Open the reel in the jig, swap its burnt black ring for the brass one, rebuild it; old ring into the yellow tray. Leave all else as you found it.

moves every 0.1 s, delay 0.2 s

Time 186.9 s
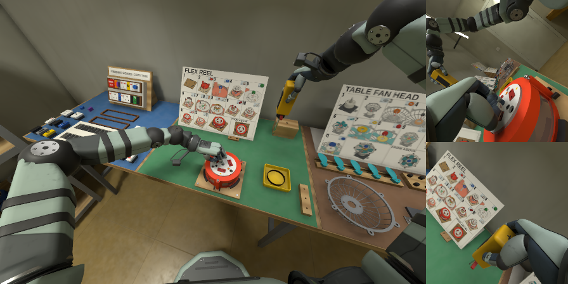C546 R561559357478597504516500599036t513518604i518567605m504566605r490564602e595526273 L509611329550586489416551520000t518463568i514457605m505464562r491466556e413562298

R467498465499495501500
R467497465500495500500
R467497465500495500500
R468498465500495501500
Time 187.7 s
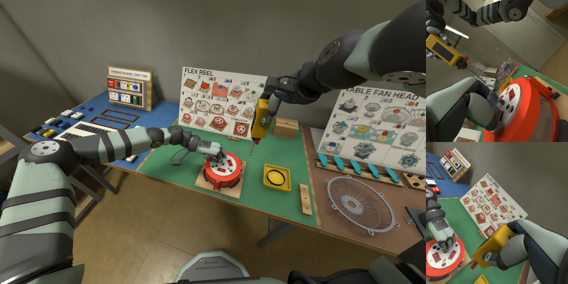C546 R531558327476597501501499600036t513518604i518567605m504566605r490564602e596521264 L509611329550586489416551520000t518463568i514457605m505464562r491466556e413562298

R453501474499495501500e474487507
R453505480500495500500
R464513486e475493512
R480517492500498500500e486500515 Li499496500
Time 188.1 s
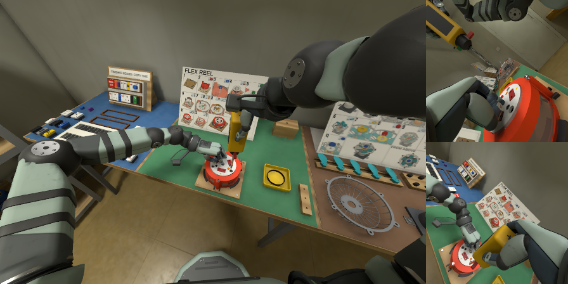C546 R512558315476597499494500600036t513518604i518567605m504566605r490564602e588515265 L509611329550586489416551520000t518463568i514457605m505464562r491466556e413562298

R493515497 Li499497500
R499509499 Li499497500
R501504500 Li499497500
R502501500
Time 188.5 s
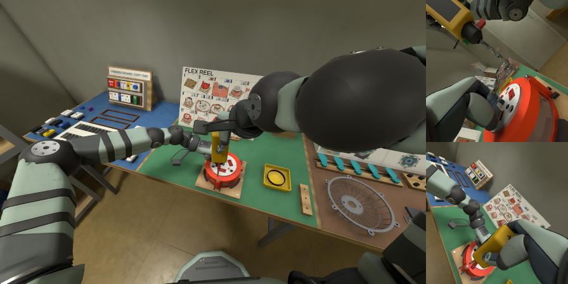C546 R504565312476597498491500600036t513518604i518567605m504566605r490564602e581514269 L509611329550586489416551520000t518463568i514457605m505464562r491466556e413562298

hold
Rt505539482 Li499497500
Li499497500
Li499497500
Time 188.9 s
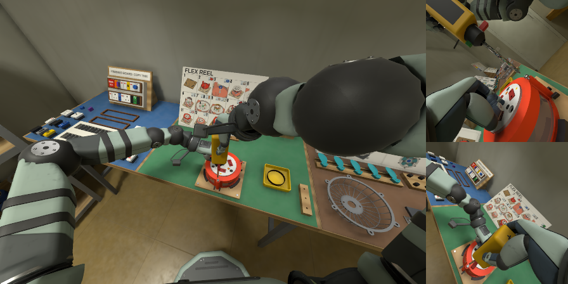C546 R504566312476597498491500600036t513518604i518567605m504566605r490564602e581514270 L509611329550586489416551520000t518463568i514457605m505464562r491466556e413562298

Li499497500
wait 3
R502503500
R502507500499501500500
R502508500
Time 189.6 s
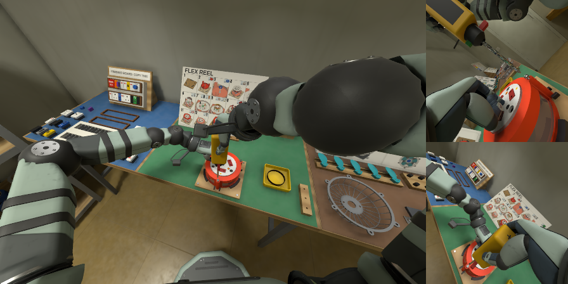C546 R504566312476597498491500600036t514518604i518567605m504566605r490564602e581514270 L509611329550586489416551520000t518463568i514457605m505464562r491466556e413562298

R501507500 Li499497500
R501508500
R501510499
R502510499
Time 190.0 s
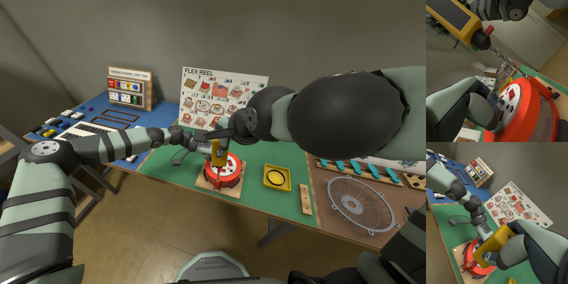C546 R504569312476597497492501600036t514518604i518567605m504566605r490564602e581515271 L509611329550586489416551520000t518463568i514457605m505464562r491466556e413562298

Rt502538483r501496500
Rt502537483r500495500
hold
hold
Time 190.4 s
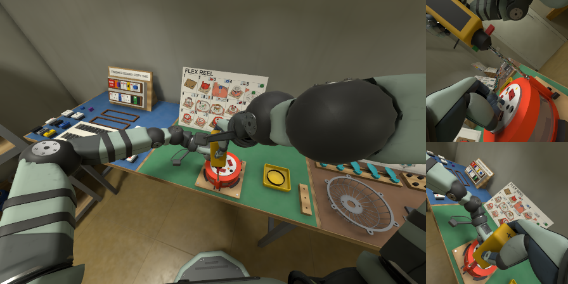C546 R503570313475597499492499600036t516518604i518567605m504565605r490563602e581515272 L509611330550586489416551520000t518463568i514457605m505464562r491466556e413562298

R503509500
hold
Li500498500
R502509500
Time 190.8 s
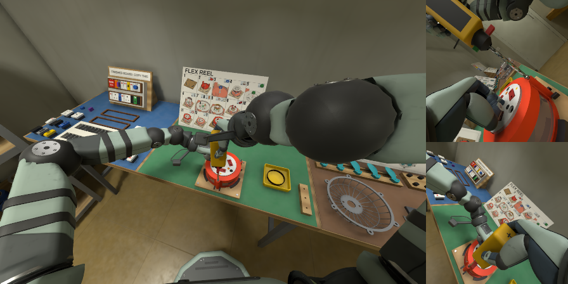C546 R504570313475597499492499600036t516518604i518567605m504565605r490563602e581515272 L509611330550586489416551520000t518463568i514457605m505464562r491466556e413562298

hold
hold
hold
Li499498500
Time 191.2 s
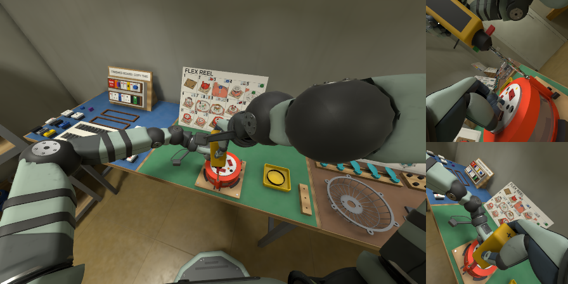C546 R503570313475597499492499600036t516518604i518567605m504565605r490563602e581515272 L509611330550586489416551520000t518463568i514457605m505464562r491466556e413562298

hold
Rr500494499
hold
hold
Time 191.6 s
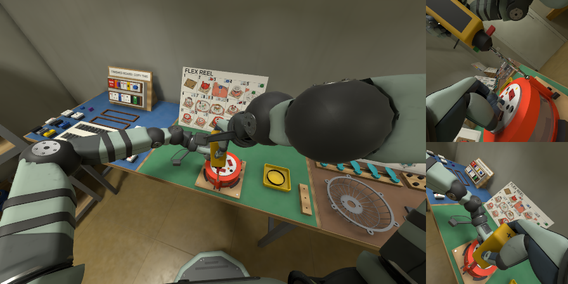C546 R504570313476597499492499600036t516518604i518567605m504565605r490563602e581515272 L509611330550586489416551520000t518463568i514457605m505464562r491466556e413562298

R502508499
hold
hold
R502508500
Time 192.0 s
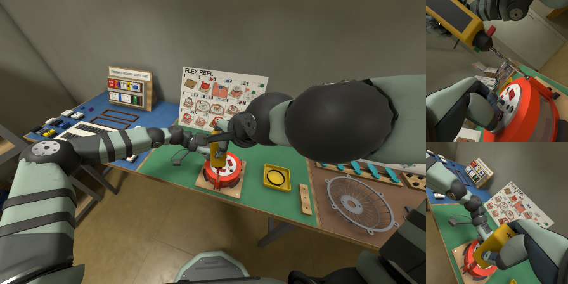C546 R504570313476597499492499600036t516518604i518567605m504565605r490563602e581515272 L509611330550586489416551520000t518463568i514457605m505464562r491466556e413562298

hold
hold
hold
hold
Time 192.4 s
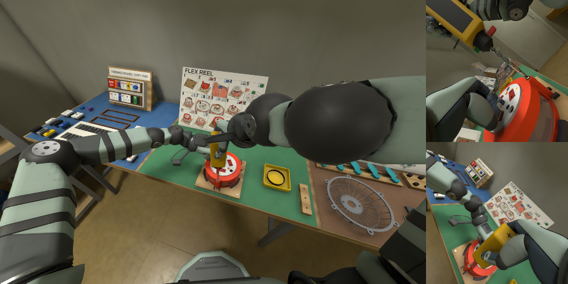C546 R503571313476597499492499600036t516518604i518567605m504565605r490563602e581515272 L509611330550586489416551520000t518463568i514457605m505464562r491466556e413562298

hold
hold
R504508500i498478494r500492498
Rt515539484i498481495m498487496r500491498
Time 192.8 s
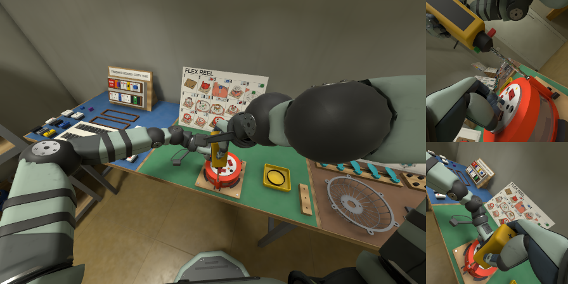C546 R503570313476597498491500600036t509518604i519565605m505566605r490566603e581515272 L509611330550586489416551520000t518463568i514457605m505464562r491466556e414562298

Rt520539484i497483495r499491498
Rt522539483
R504509501
Rt523540482 Li500498500
Li500498500
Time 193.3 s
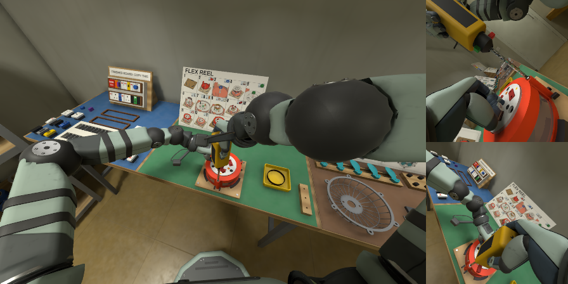C546 R503571312476597497489500599034t502518602i519563605m505566605r491570602e581515273 L509611330550586489416551520000t518463568i514457605m505464562r491466556e414562299

Li500498500
R503508501t523540482r498491499
R503504501
R503500501
Li499498500
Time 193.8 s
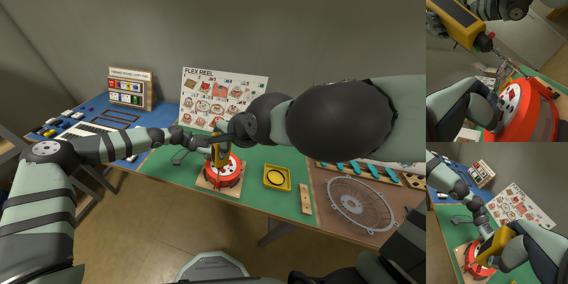C546 R503571312476597498489500599035t504517603i519563605m505566605r490570602e581516273 L509611330550586489416551520000t518463568i514457605m505464562r491466556e413562298

R503500500 Li499498500
hold
hold
R503498500500500500500
R503496500500497500500
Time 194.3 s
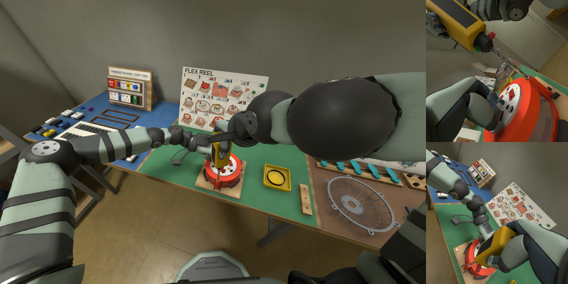C546 R504570312476597497489501599035t505517603i519563605m505566605r490570602e581515272 L509611329550586489416551520000t518463568i514457605m505464562r491466556e413562298

R502495500500492500500
R502495500500487500500i497481494m498487496r498491498
R502495500501485500500
R502495500501485500500
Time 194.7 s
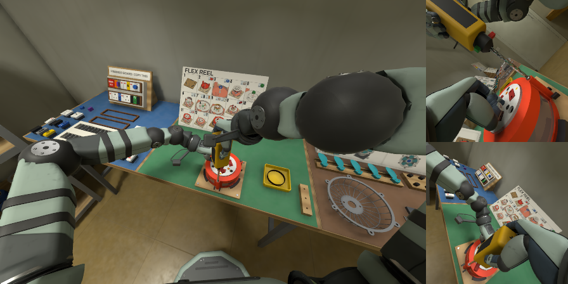C546 R504570312477597494477501597036t509517604i518565605m504566605r489568602e584517272 L509611329550586489416551520000t518463568i514458605m505464562r491466556e413562298

R501494499500485500500
R501494499500485500500t513539481i500477495
R501493499500486500500m501488497r501495500 Li499497500
R501493499500487500500 Li499497500
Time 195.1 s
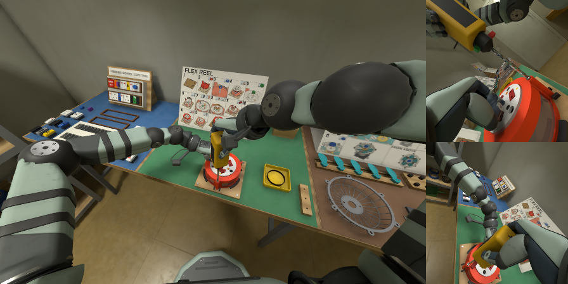C546 R504570312480597489453500588035t517519604i515567605m502566605r487564601e590522274 L509611329550586489416551520000t518463568i514458605m505464562r491466556e413562297

R500494499499492500500t505536483i502474494r501496500 Li499497500
Li499497500
Rt500535484r501496499
Rt493533485r502498500
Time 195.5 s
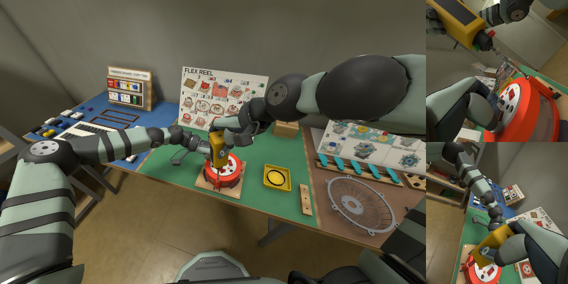C546 R504569312482597486440500580033t524520604i515568605m501564605r488561601e593525275 L509611329550586489416551520000t518463568i514458605m505464562r491466556e413561297

hold
Rt491534485r501500501
R501501500t490534484
R501502499
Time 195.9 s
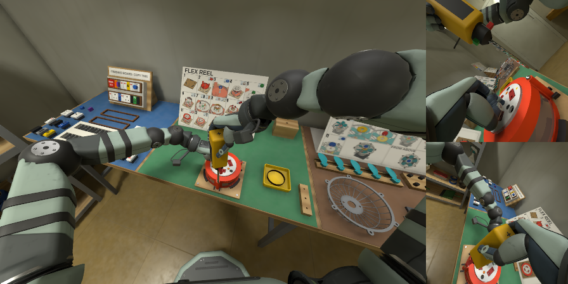C546 R504568312482597485440500580032t528521603i515568605m502563605r490558601e593525275 L509611329550586489416551520000t518463568i514457605m505464562r491466556e413562298

Rt491534484m502490497r500499500
hold
R501499500t493535484r501495499
Rr501492498
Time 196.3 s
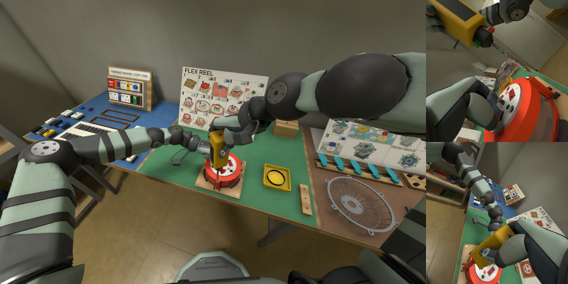C546 R504569312482597485440501580034t521519604i516567605m502564605r489561602e593525275 L509611329550586489416551520000t518463568i514457605m505464562r491466556e413562298

R501498500
R501497500
R501496499
hold
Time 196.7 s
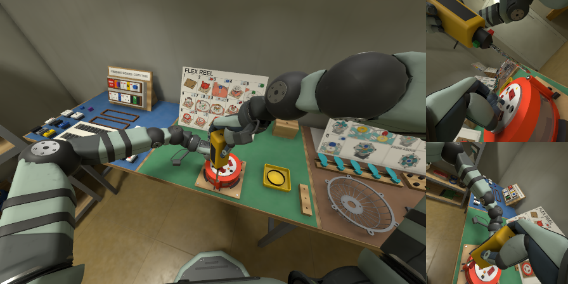C546 R504569312482597485440501580035t517518604i516567605m503565605r489562602e593525275 L509611329550586489416551520000t518463568i514457605m505464562r491466556e413562298

Rt496537484i501476494
hold
hold
hold
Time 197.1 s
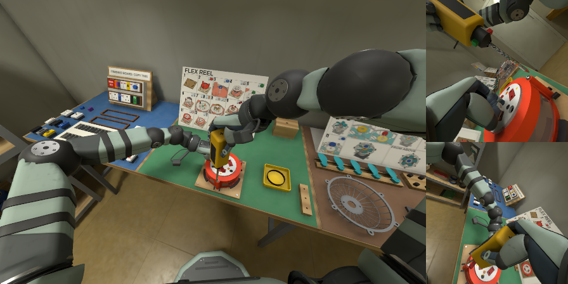C546 R504568312482597485440501580035t516518604i517566605m503565605r489563602e593525275 L509611329550586489416551520000t518463568i514457605m505464562r491466556e413562298

hold
R500498500i500478494
hold
R501498500
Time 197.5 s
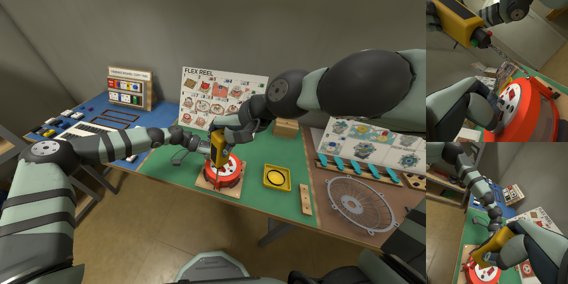C546 R504568312482597485440501580036t514517604i517566605m503565605r489563602e593525275 L509611329550586489416551520000t518463568i514457605m505464562r491466556e413562298

hold
hold
R501493499500506500500e497498500
R502487499500512500500t501539483i500479495m501489497r500491497
R506487501500516500500
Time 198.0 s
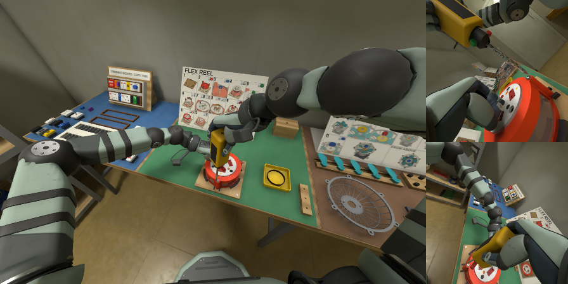C546 R504568312482597485441501581036t513517604i517565605m503565605r489563603e592524275 L509611329550586489416551520000t518463568i514457605m505464562r491466556e413562298

R512491503501517500500
R519495504501518500500 Li500497500
R524497505500519500500r501492498 Li500498500
R526498508500519501500
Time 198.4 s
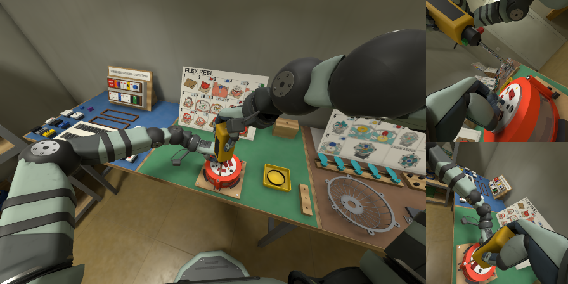C546 R507563313479597491461500592036t513517604i517565605m503565605r489563602e591521272 L509611329550586489416551520000t518463568i514457605m505464562r491466556e413562298

R527499512500518501500
R527499522500516500500
R526499532500514499500
R521501537500509499500 Li499497500
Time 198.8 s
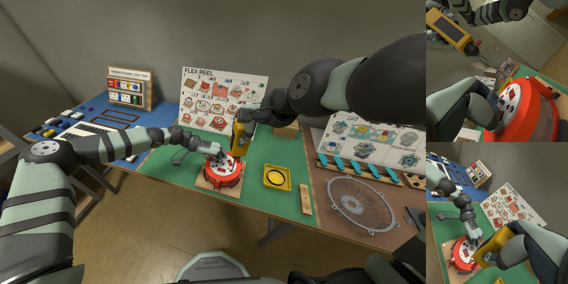C546 R518563318476597497488500599036t513517604i517565605m503565605r489564602e593520267 L509611329550586489416551520000t518463568i514457605m505464562r491466556e413562298

R515504535500505500500 Li499497500
R508507521 Li499497500
R504507507 Li499497500
R501504500t502538483r500492498
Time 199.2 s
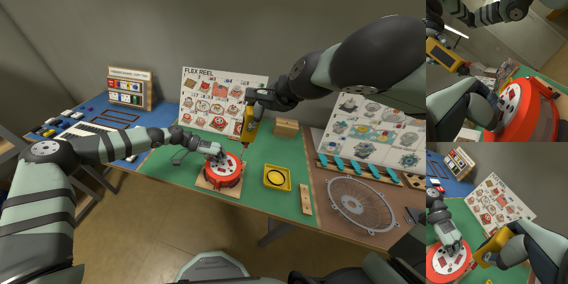C546 R527564332476597499501501600036t513517604i517565605m503565605r489564602e592521270 L509611329550586489416551520000t518463568i514457605m505464562r491466556e413562298

R500501499
hold
hold
R500502500500503498500 L501503498499499501500
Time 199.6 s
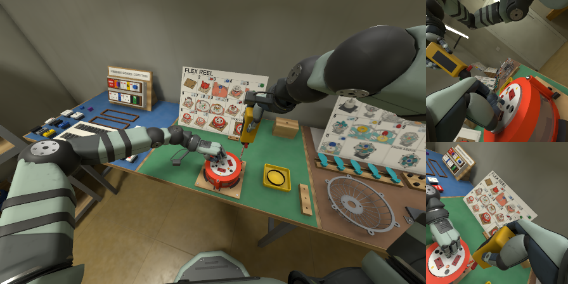C546 R527566333476597500501501600036t514517604i517565605m503565605r488564602e593522271 L509611329550586489416551520000t518463568i514457605m505464562r491466556e413562298

R499504501499506497500 L501499498499496501500i500498500
R498502500499505497500 L501498498500488501500
R499500498 L500499497500481501500
R500501497 L499499496500477500500i499496500e480501488
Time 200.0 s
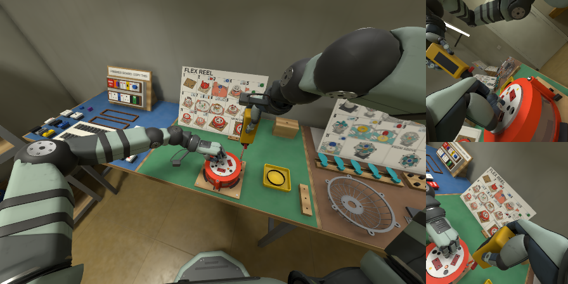C546 R526568333479598500506502600036t514517604i517565605m503565605r488564602e590521271 L509610329550586491415551516000t518463568i514459605m505464562r491466556e412561297

R500504498e500499499 L500499496500475500500i499496500e483502489
R500509499 L500500496500475500500i499496500e487500491
R500511499t503538483 L501499497500475500500i499495500e491500494
R501511499 L501500498500475500500
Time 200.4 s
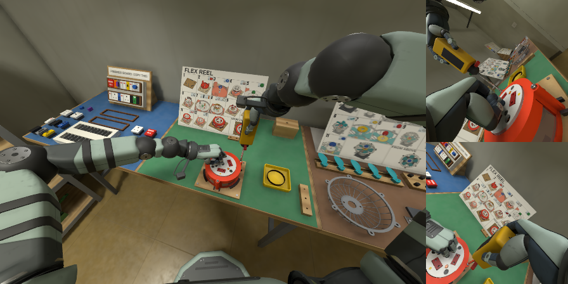C546 R526569333480598500507501600036t514517604i517566605m503565605r488563602e589520271 L509610328549587508415550485000t518463568i514458605m505464562r491466556e405561292

R502511500 L501501499500477500500i500499500
L501502499501480500500i500501500
Rt501538483i500476494r501496500 L501503499501483501500
L501506499500490501500
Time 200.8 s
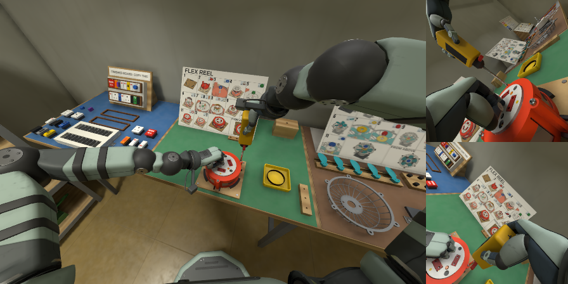C546 R526570334479598501506500600035t517517604i517566605m503564605r489562601e590520272 L509611328544586525425550457000t518463568i514459605m505464562r491466556e403560291

L500508500i500502499
L500509501
R502510500 L500509501
Li501504499
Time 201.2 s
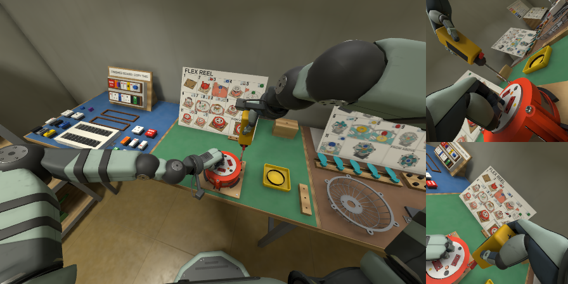C546 R526570334479598502506500600035t518518604i517566605m503564605r489562601e590520273 L509611328541586531431551448000t518463568i514457605m505464562r491466556e405560293

Li501505499
hold
hold
Li501505498
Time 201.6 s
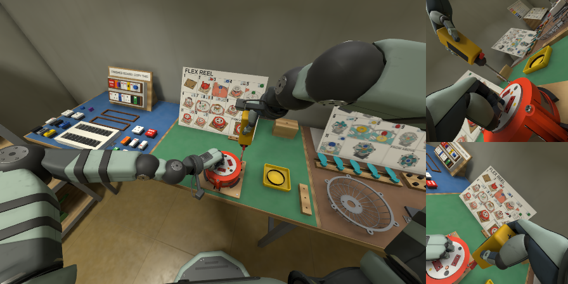C546 R526570334479598502506500600035t518518604i517566605m503564605r489562601e590521273 L509611329541586531431551448000t518463568i514457605m505464562r491466556e405560293

Li501506498
R502510500
hold
Li501507498
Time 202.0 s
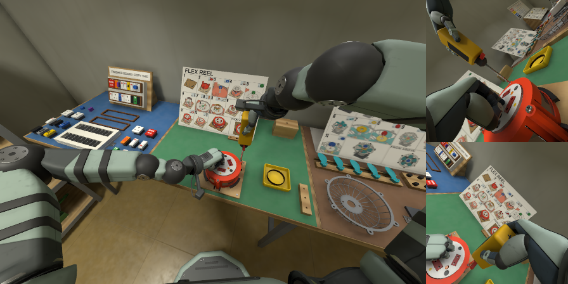C546 R526570334480598501507500600035t518518604i517566605m503564605r489562601e590521273 L509611329541586531432552448000t518463568i514457605m505464562r491466556e405560293

hold
Li501507497
hold
Li501506498
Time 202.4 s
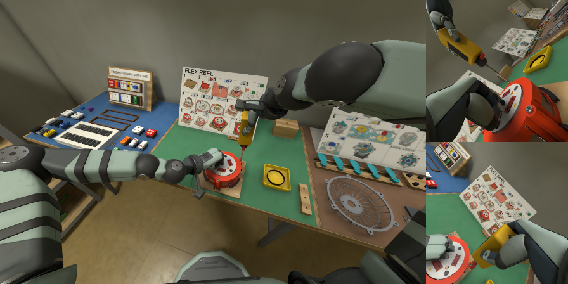C546 R526570334479598501507500600035t518518604i517566605m503564605r489562601e589521273 L509611329541586531432551448000t518463568i515459605m505464562r491466556e405560293

Rt498538483r500495500
hold
Li500505498
hold
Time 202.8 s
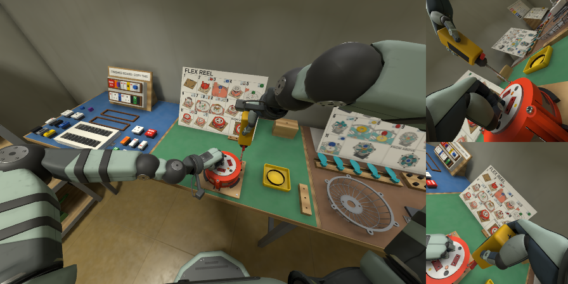C546 R526571334479598501507500600035t518518604i517566605m503564605r489562602e589521273 L509611329541586531432551448000t518463568i515459605m505464562r491466556e405560293

hold
Rr501494499
R501508499 Li500504499
hold
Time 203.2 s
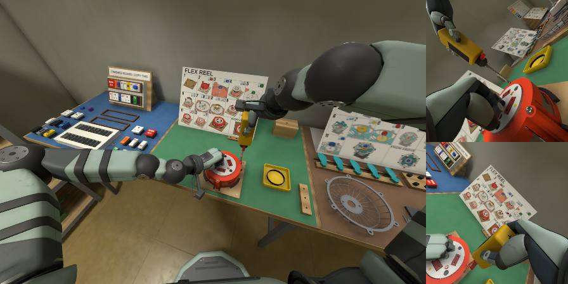C546 R526571334480598501507500600035t518518604i517566605m503565605r489563602e589521273 L509611329541586531432551448000t518463568i514460605m505464562r491466556e405560293

hold
R503509500t507538483i499478494m500487496r500491498 Li501507497
Rt514538484i498481495m499486496r499491498
Rt520539484i498483495r498490498
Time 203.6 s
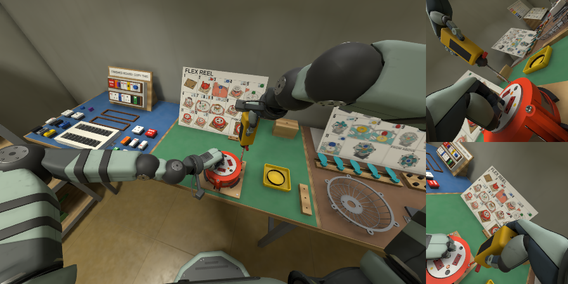C546 R526571334480598500505501600035t504517603i519563605m505567606r491570603e590521273 L510611328541586531431551448000t518463568i514458605m505464562r491466556e405560293

Rt522539483
Rt523540483 Li501509497
Rt524540482r497490499
R504505501 Li501508497
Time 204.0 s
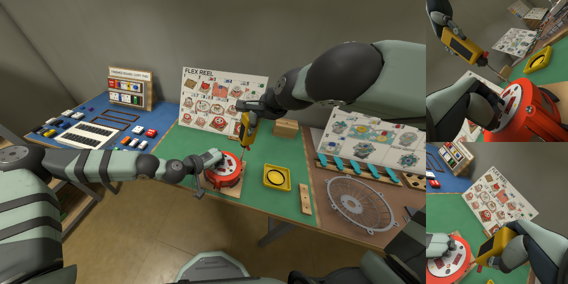C546 R526571334480598500504501600035t502517603i519562605m505567605r491571602e590521273 L510611329541586531432552448000t518463568i514458605m505464562r491466556e405560293

R503501501499504500500 Li501509497
R503501500
R502501500 Li501507497
R502501500
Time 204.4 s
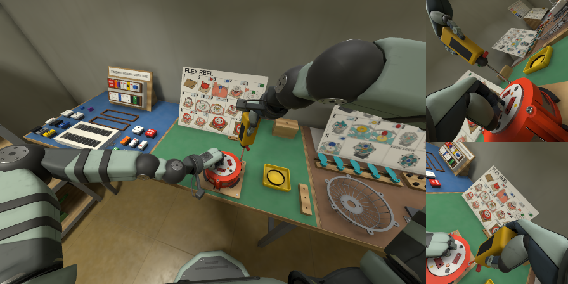C546 R526570334480598499504502600035t505516603i519562605m505566606r489571602e590521273 L509611329541586531432552448000t518463568i514460605m505464562r491466556e405560293

hold
R502500500500503500500 Li501508497
R501498500500500500500 Li502509496
R501496500500497500500
R501496500501492500500i497481495m498486496 Li501508497
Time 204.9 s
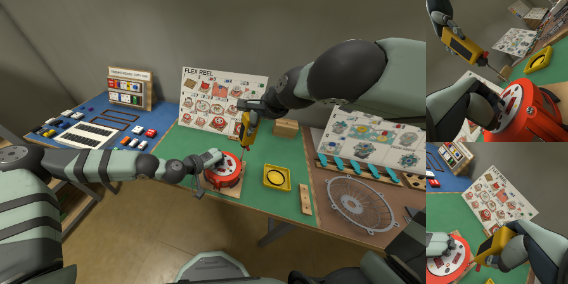C546 R526570333480598499504502600036t506516603i520563605m505567606r487570602e590521272 L509611328541586531432552448000t518463568i514459605m505464562r491466556e405560293

R501496500501488500500 Li501509496
R500495499501485500500
R500495499500485500500t515540481r501492498 Li501507497
R499495498500485500500 Li500507497
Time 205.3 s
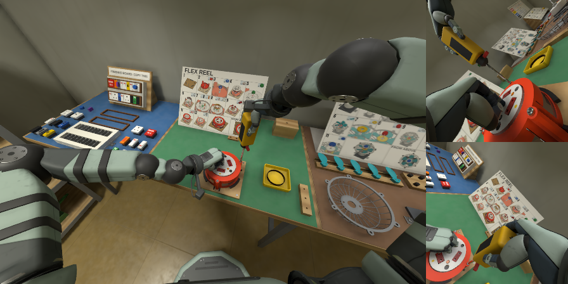C546 R526570333480598496489502599036t512516604i519564606m504566606r487568602e593523272 L509611328541586531432552448000t518463568i515460604m505464562r491466556e404559292

R499494498500485500500t512539481i498478494m499488496r501493499 Li500507497
R499493498500486500500
R499493498500488500500
R499493498500492500500t506537483i501476494m501489497r501495499
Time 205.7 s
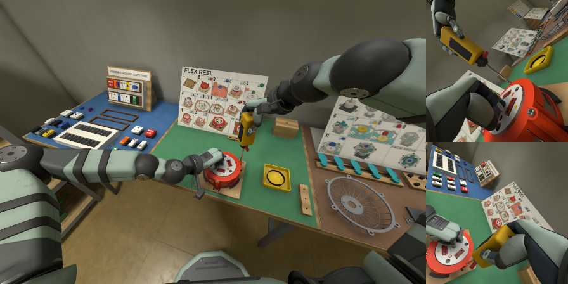C546 R526570332482598492465502594035t520518604i516566606m502565605r487563601e597527271 L509611328541586531432551448000t518463568i515461604m505464562r491466556e404559292

hold
Rt502536484r501495499 Li501506498
hold
R500494498499500500500t500536484
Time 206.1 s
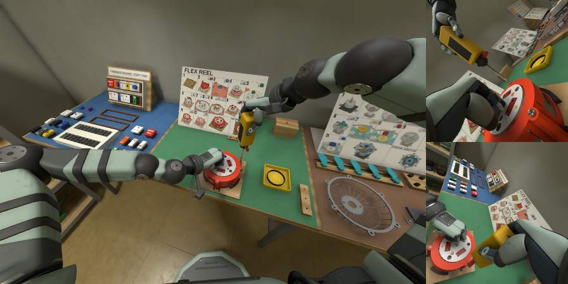C546 R526570332483598490453501588033t525519604i515567605m502564605r488560601e599528271 L509610328541586531432552448000t518463568i515461604m505464562r491466556e404559292

R500494498499496500500 Li500505498
R500495499499491500500t499536483
R501499499499489499500t495535484i502475493r501497500
R501502500499489500500t492534484r501501500
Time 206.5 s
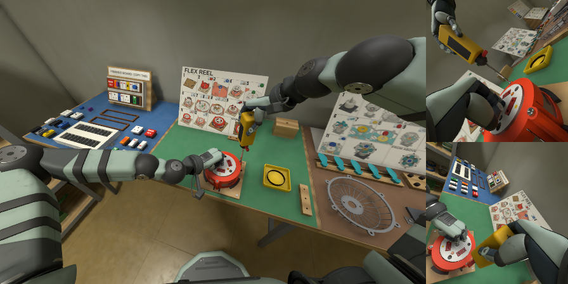C546 R526570332483598490452501588033t525519604i515567605m502564605r488560601e599528271 L509611328541586531432551448000t518463568i515461604m505464562r491466556e404559292

R500501500499493500500
Rt491534484m502491497r501500500
Rt491535485r501496499
Li500504499
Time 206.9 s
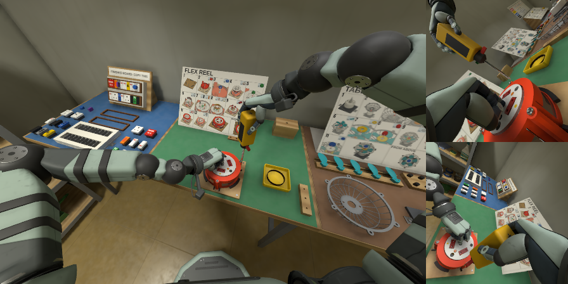C546 R527569332485598486438501579032t527520604i515567605m502563605r489559601e599529273 L509611328541586531432551448000t518463568i515461604m505464562r491466556e405559292

hold
Rt492536484
hold
R499499499
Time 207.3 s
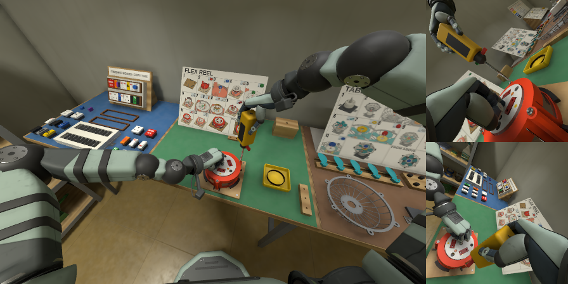C546 R527569332485598486438502579033t524519604i515566605m502563605r489560601e599529273 L509611328541586531432551448000t518463568i514460605m505464562r491466556e405559292

hold
Rt494537483i502476494
hold
hold
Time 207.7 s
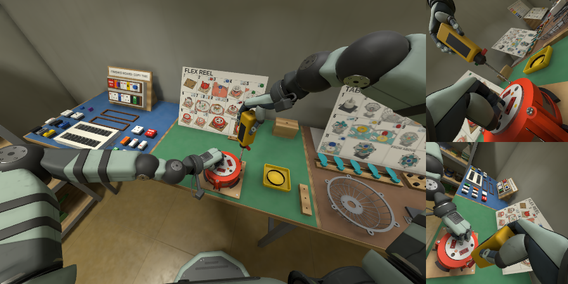C546 R526569332485598486438502579034t521518604i515566605m502564605r489561601e599529273 L509611328541586531432551448000t518463568i514460605m505464562r491466556e405560292

R500494500500504500500t496538483i500477494r500494499
R500489500500508500500
R499487501500513500500
R497488502500517500500
